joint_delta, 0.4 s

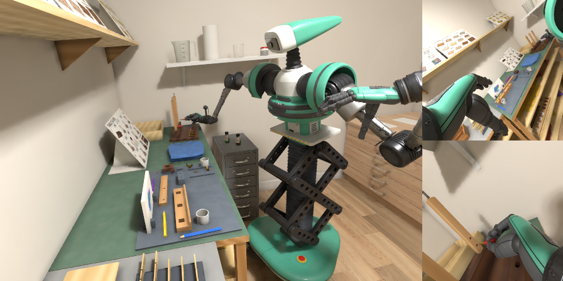R joints 11 91 -76 66 -29 -57 -107, 277 -859 853, 88 -44 -17, -42 -89 16, 0, tips 14 40 124, 23 51 125, 6 59 126, -10 43 56, -21 39 53. L joints -4 49 69 109 122 -107 -40, 290 432 1110, 28 -40 -87, -49 72 -49, 96, tips 15 12 123, 21 -106 124, 4 -106 125, -13 -107 122, -28 -104 102. Torso joints 231. Base. Camera 865 849 1315, -39 -86 -34, -90 44 -8

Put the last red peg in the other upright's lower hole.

R499486500481478492520499t502516494i499495498m500491496r500500500l501500500
